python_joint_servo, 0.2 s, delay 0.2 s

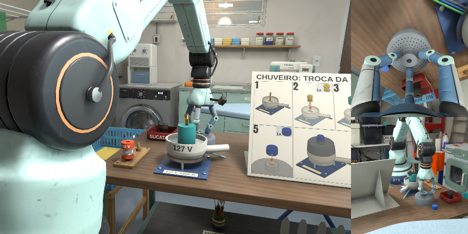R joints -12 35 82 -3 53 -125, 541 116 858, 0 0 -100, -74 67 0, 45, tips 0 -29 147, 27 15 147, -27 16 146. Torso joints 208. Base. Camera -176 -263 1079, 81 54 -21, 56 -83 2
arm.servo_j([-0.206, 0.613, 1.433, -0.048, 0.922, -2.176])
arm.gripper.move(0.045)
arm.move_thumb(0.000, -0.029, 0.147)
arm.move_index(0.027, 0.015, 0.147)
arm.move_middle(-0.027, 0.016, 0.146)
torso.move(0.208)
base.move(0.000, 0.000, 0.000)

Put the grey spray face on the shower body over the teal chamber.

arm.servo_j([-0.206, 0.615, 1.435, -0.048, 0.916, -2.176])
arm.gripper.move(0.031)
arm.move_thumb(0.000, -0.021, 0.147)
arm.move_index(0.020, 0.011, 0.147)
arm.move_middle(-0.021, 0.012, 0.146)
